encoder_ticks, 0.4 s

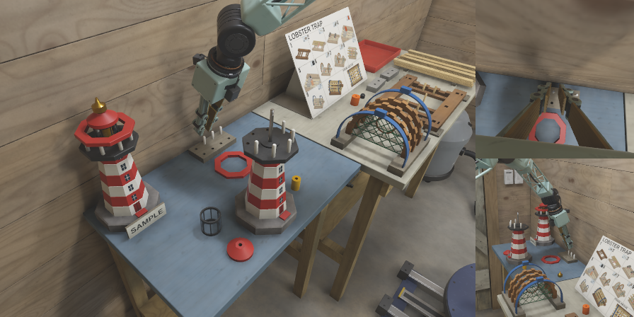R joints -31 64 65 -22 32 -133, 1019 505 89, 39 0 -92, 1 -100 0, 22. Torso joints 179. Camera 375 1061 664, 52 -57 -64, -74 -67 0
1701,2782,2792,1797,2412,535,22,179

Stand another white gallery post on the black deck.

1701,2790,2792,1794,2403,540,22,179
